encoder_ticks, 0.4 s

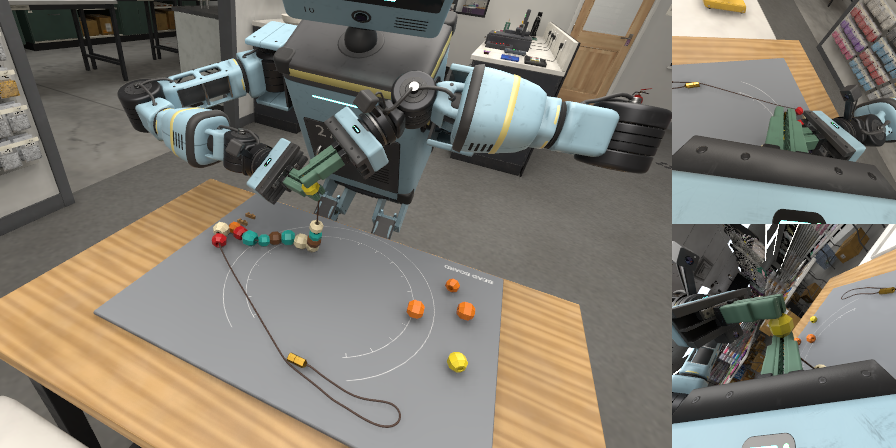R joints 106 38 -89 124 -22 -13 -45, 454 72 161, 28 96 1, 74 -21 -64, 4. L joints 141 50 -95 135 65 -50 72, 481 68 198, 56 -57 -60, -55 -80 24, 4. Torso joints 326. Base. Camera 961 307 475, -78 -29 -56, -42 90 11
3250,2478,1032,3460,1802,1902,1536,4,3657,2620,965,3580,2785,1483,2864,4,326,0,0,2048

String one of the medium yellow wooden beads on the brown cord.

3253,2478,1031,3460,1803,1904,1536,44,3657,2620,965,3580,2785,1483,2865,0,326,0,0,2048
